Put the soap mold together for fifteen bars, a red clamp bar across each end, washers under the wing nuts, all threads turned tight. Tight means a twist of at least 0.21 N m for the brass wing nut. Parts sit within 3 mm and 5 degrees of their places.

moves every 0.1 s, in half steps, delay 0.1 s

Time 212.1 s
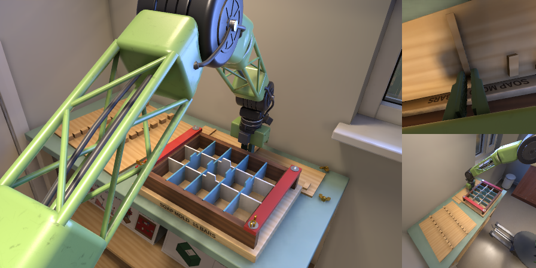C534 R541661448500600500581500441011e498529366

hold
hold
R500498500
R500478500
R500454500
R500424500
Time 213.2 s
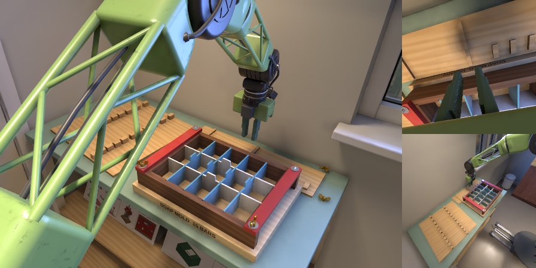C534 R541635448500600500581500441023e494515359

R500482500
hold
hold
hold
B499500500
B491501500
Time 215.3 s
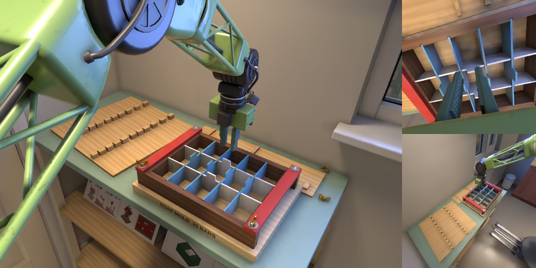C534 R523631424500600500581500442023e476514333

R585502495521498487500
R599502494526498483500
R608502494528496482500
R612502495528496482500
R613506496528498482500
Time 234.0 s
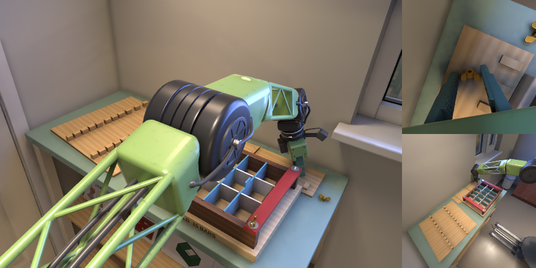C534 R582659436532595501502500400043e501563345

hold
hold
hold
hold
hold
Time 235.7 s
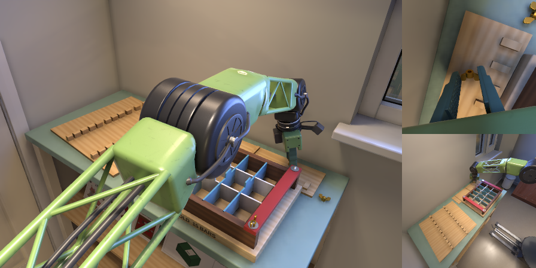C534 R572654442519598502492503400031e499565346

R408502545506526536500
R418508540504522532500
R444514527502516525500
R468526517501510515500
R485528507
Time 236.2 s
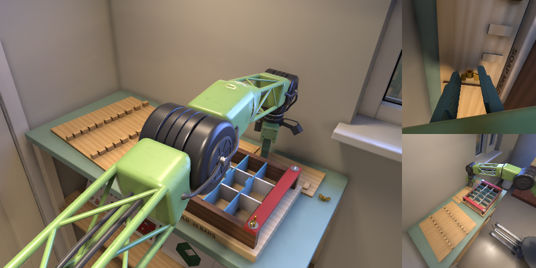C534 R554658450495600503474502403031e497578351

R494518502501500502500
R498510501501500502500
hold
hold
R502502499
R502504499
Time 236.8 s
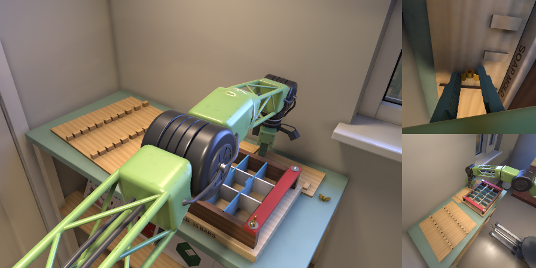C534 R553660451494600503474502404031e497580351

hold
R500504500499500498510
hold
R500504500500500500500
hold
R500500500
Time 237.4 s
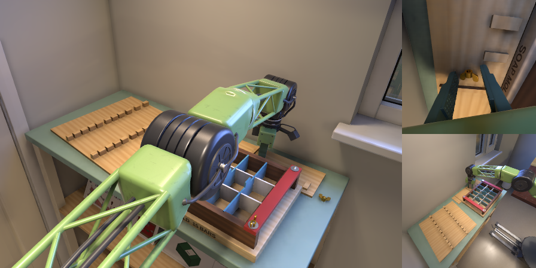C534 R553660451494600503474502404040e497579351

R500482500
R501462502499502496500
R495450504492508484500
R489456504486514471500
R483466506480520460500
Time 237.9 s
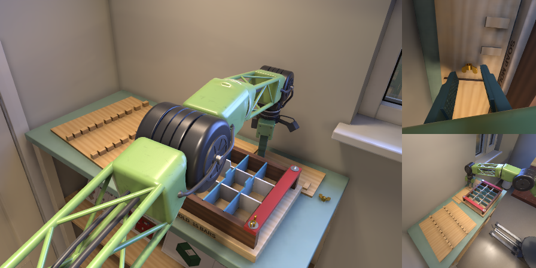C534 R552652451505600498469500405041e492573353

R485478505481522456500
R489496506486518463500
R497504499490512476500
R503508497494506487500
R500504500
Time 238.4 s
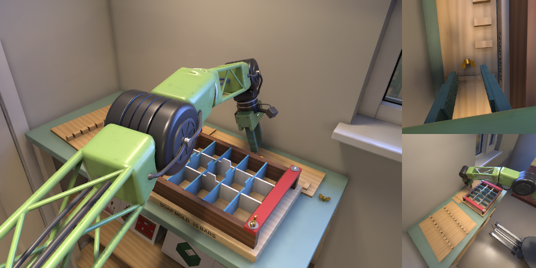C534 R551650452530594484455499410041e482574358

hold
hold
hold
hold
R502506499494500487500
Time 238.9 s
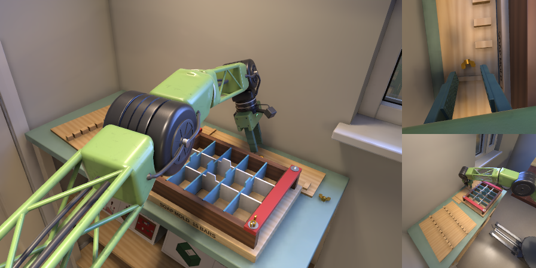C534 R550650452531594484456499410041e482574359

R504510499487500473500
R503516501484500463500
R510516499482500459500
R513514496486500471500
R516514492491500484500
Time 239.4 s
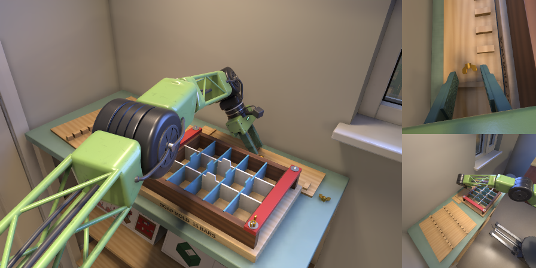C534 R552654451555579473456500410041e474582364

R520512489496500493500
R513520494
R507520496
R506518498500500500483
R504512499
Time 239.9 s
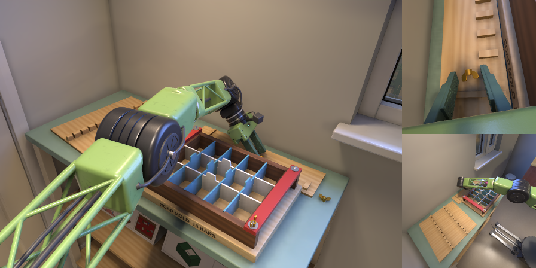C534 R555658450557577471456500410038e475586364

hold
hold
hold
hold
R500500500500500500490
hold
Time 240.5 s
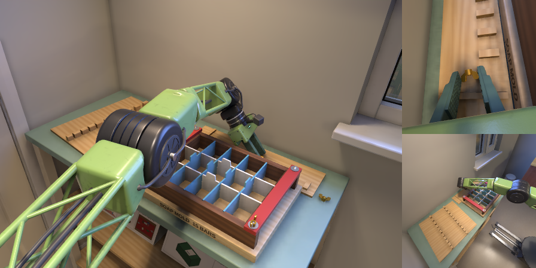C534 R555658450557577471456500410031e475586364

hold
hold
hold
R496482501503500501500
R487464504507500508500
R465456508516502522500
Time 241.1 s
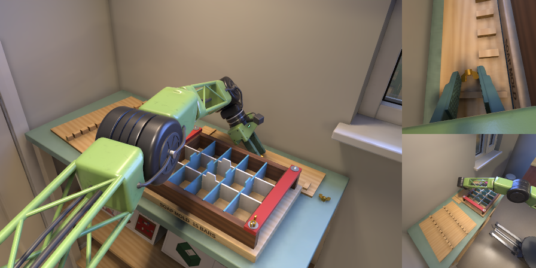C534 R554655450556579473456501410031e475581363

R443464513525502536500
R430468517530504547500
R424468519533504550500
R421472522534504552500
R418466521535506554500
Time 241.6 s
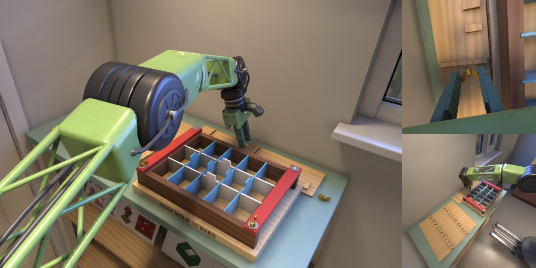C534 R536646454520598495452506413031e477556355

R420464520533506554500
R420464520533504554500
R418462521533504554500
R420458520530504553500
R422456519530504553500
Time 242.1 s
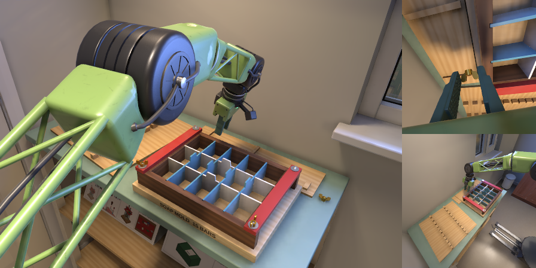C534 R515636459474594524445506417031e481541347

R422458519531504555500
R425466516528504554500
R434478516525502551500
R453498511518502536500
R475514506511502522500
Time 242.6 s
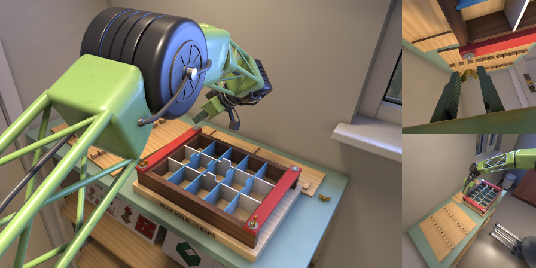C534 R498629464440567544441500419031e485539344

R488516502
R496508501
hold
hold
R505506496501500497500
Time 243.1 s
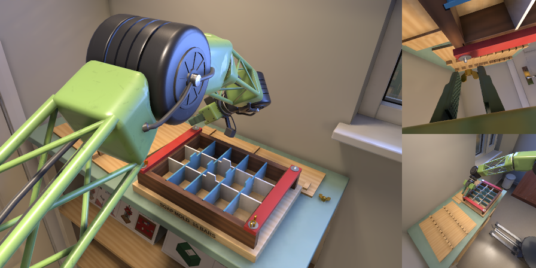C534 R496631464438564545440499420031e485540344

R512510492501500496500
R511510494
R504510499499500498500
R498510501
R496508501
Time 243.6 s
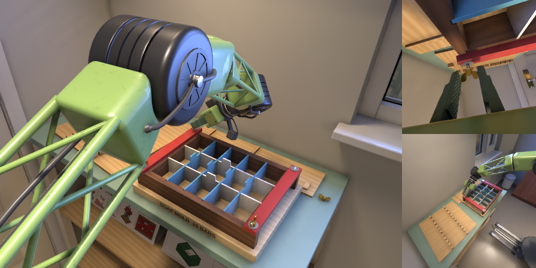C534 R498634463439565546440501420031e486540344

R498508501
R500508500
hold
hold
hold
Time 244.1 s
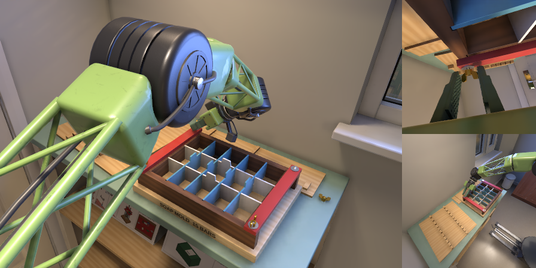C534 R498635463439565546440501420030e486541344

R500502500
R500504500500498500512
hold
hold
hold
R500500500499500496500
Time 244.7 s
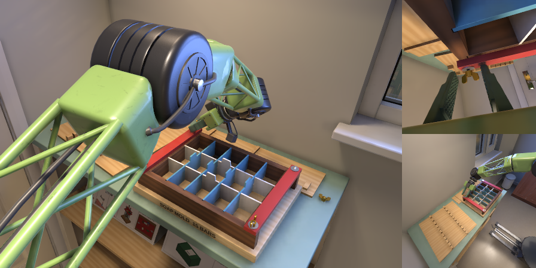C534 R498636463439565545441501419042e486542345

R500502500494496483500
R499500498487490468500
R501500497479486456500
R505502496475484449500
R503500497474482447500
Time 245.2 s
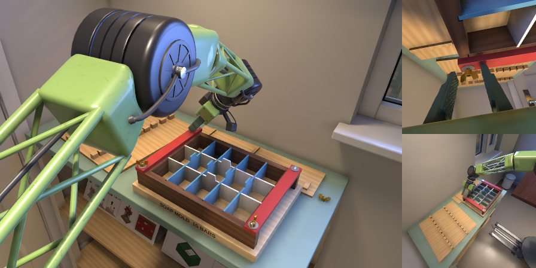C534 R498636462458586530450506414042e478538347

R505498496472480448500
R505496496470480449500
R505496496470480453500
R505496496475486464500
R506500498484490476500
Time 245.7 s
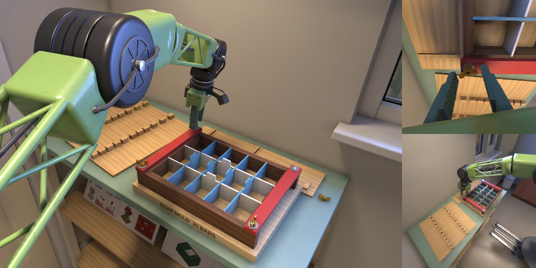C534 R499635462495600503467501405042e464542355

R504498499
hold
hold
hold
hold
R482502504499496498500
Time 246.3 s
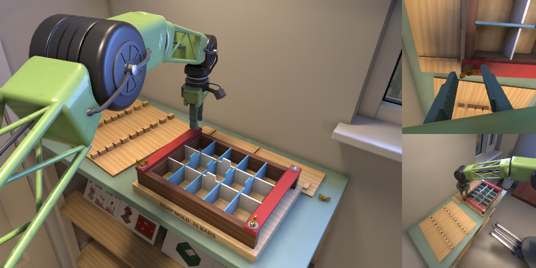C534 R500635461499600500470500405042e462543356

R468502506499492498500
R472500499
R497500486
R533498479
R558500477500500500492
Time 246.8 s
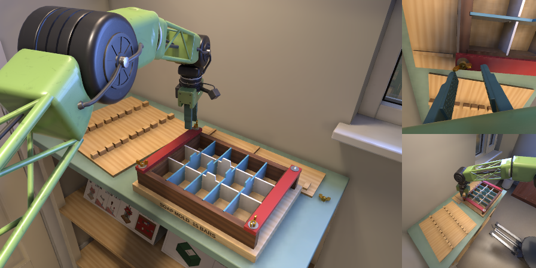C534 R497635460500600500473500404042e461540355

R549502471
R521504468498498501500
R493500466500490500500
R483500468500484500500
R459498484500480500500
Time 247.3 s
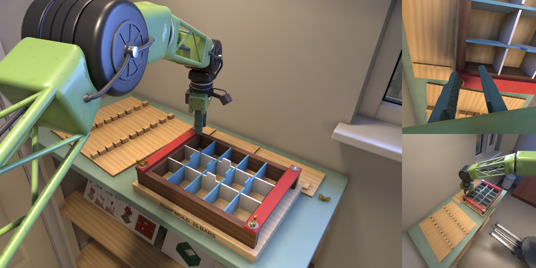C534 R502635452500600500479500402034e464532350

R441502507498478501500
R451502523498478501500
R477500531500478500500
R506502536500480500500
R521502537500480500500
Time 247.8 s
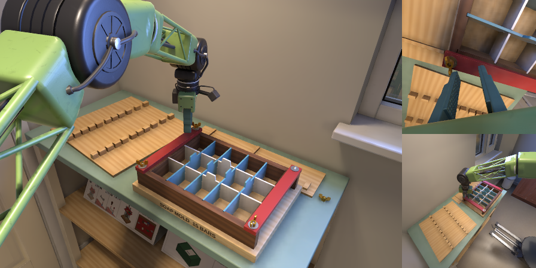C534 R494635457500600499499499400034e459535354

R547502527501478502500
R566500510501478502500
R560500491500480500500
R534502476500480500500
R511498465502480499500
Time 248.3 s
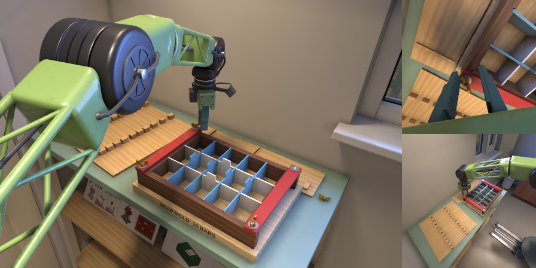C534 R506636458500600499518499402035e466543355

R499500460500480500500
R470498466500478500500
R446500478500478500500
R447498499500480500500
R468500519500480500500
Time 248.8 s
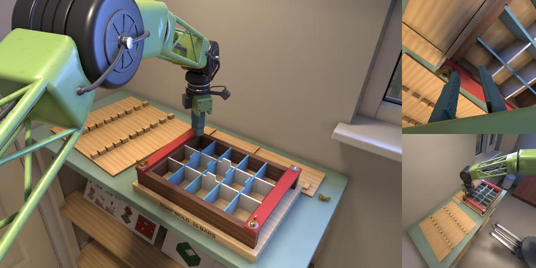C534 R498635452500600500537500407034e462531350

R487504536498478501500
R499502542500478500500
R529502543500480500500
R556500536500480500500
R559502518500480500500
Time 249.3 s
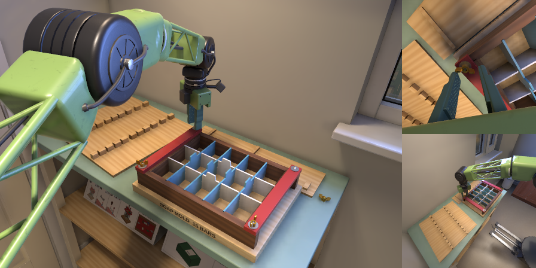C534 R502636461500600499554499416034e464545356

R542502494500480500500
R527498474502478499500
R518500465502478499500
R489498455500480500500
R462500456498480501500
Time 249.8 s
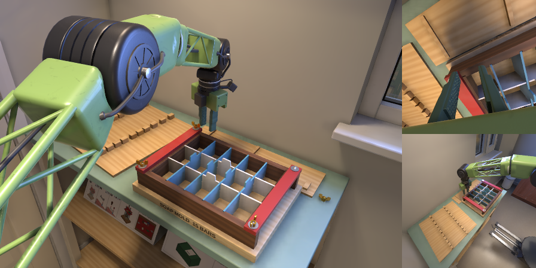C534 R508636455500600500570500428034e467539353

R454498475500478500500
R463500502500478500500
R472502524498480501500
R481502538498480501500
R506502555500480500500
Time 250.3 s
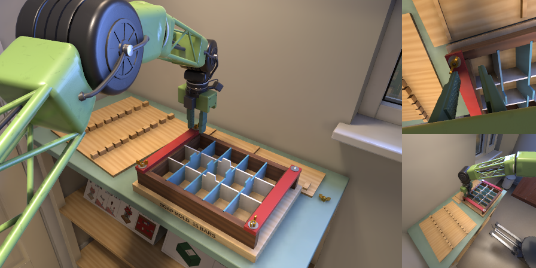C534 R499636456500600499582499443034e462537354

R531502561500480500500
R543504541500478500500
R542502511501478502500
R539496489503480501500
R532500477502480499500
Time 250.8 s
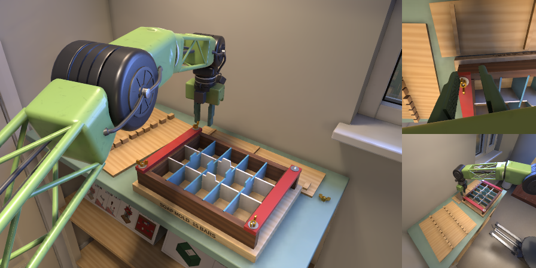C534 R508636464499600499592500460034e467553358

R512500454499480498500
R487498441500480500500
R471496457500478500500
R466498486500478500500
R464504512498480501500
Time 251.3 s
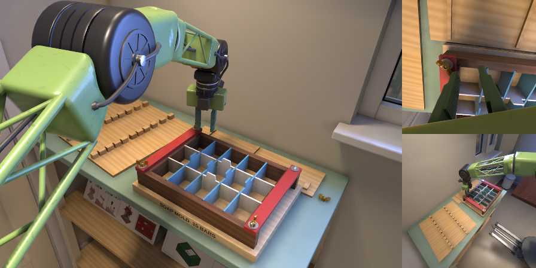C534 R505636454500600500598500479034e465537352

R466502524498480501500
R482502548500480500500
R498502564500480500490
R499506536500488500500
R491508490500496500466
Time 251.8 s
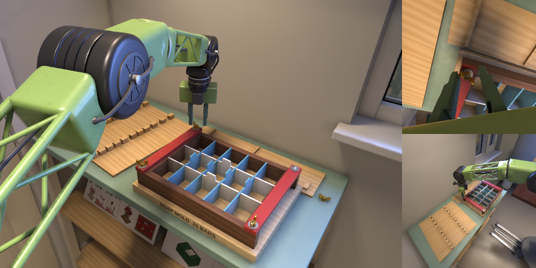C534 R501638465500600499600500495034e463549358

R492500475
hold
R500508500
R499502498500504500500
R499500498500532500500
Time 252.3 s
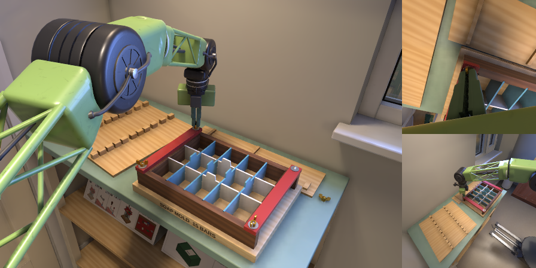C534 R500638462500600499600500495003e462545357

R499500498500564500500
R499500498500580500500
R499500498500584500500
R499500498500586500500
R499500498500588500500
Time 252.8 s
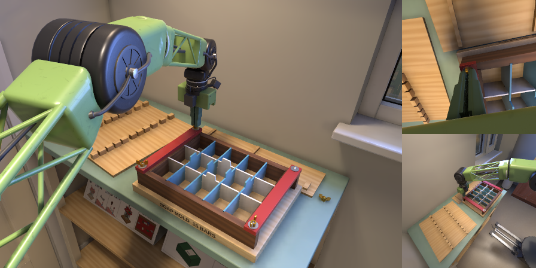C534 R500638462500600499575500434003e462545357

R499500498500588500500
R499500498499580498500
R499500498499552498500
hold
hold
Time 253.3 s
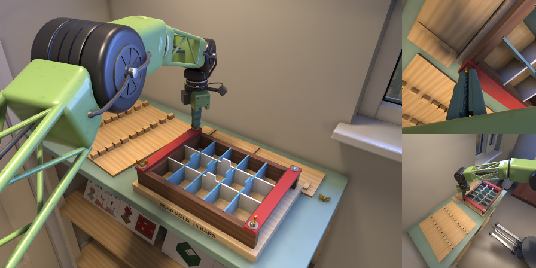C534 R500638462500600500532500405004e462544357

R499500498500506500514
hold
hold
hold
hold
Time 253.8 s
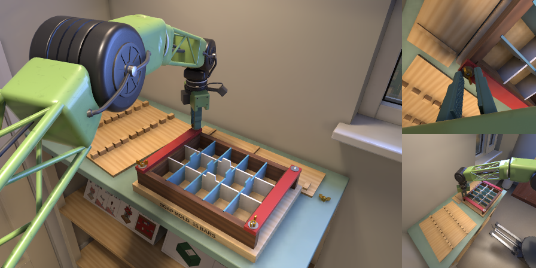C534 R500638461500600500530500405020e462544356

R502488499
R506472498500502500506
R525466487500506500500
R551474470500514500500
R574488457500520500500
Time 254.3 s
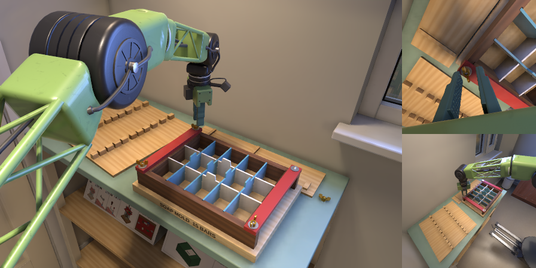C534 R505632458500600500525500403026e465540354

R585496451500522500500
R590504447498524501500
R592504446500526500500
R592502446500526500500
R592502446500526500500
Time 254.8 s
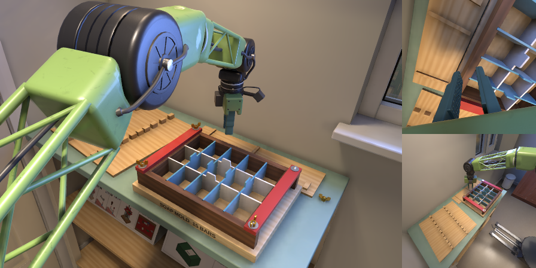C534 R529632444500600500503500400026e479536346

R594504446500524500500
R592502446500524500500
R592502446500526500500
R592504446500526500500
R592504446500524500500
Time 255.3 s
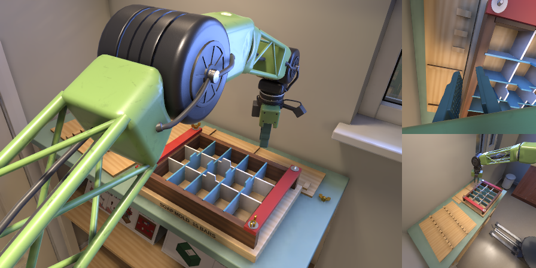C534 R554633430499600500479500402026e494537337

R592504446500524500500
R592508446499526498500
R590514447499526498500
R587522450500524500500
R587536450500524500500
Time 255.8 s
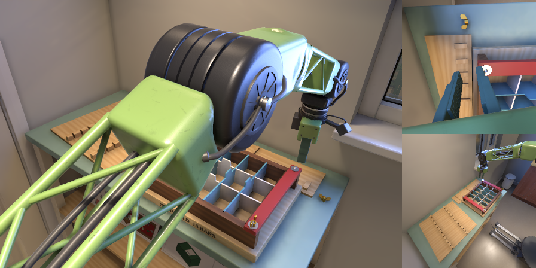C534 R578636416500600500457500410026e508542330

R576552456500520500500
R560566465500516500500
R539568477500510500500
R517552488499504498500
R503528497499502498500
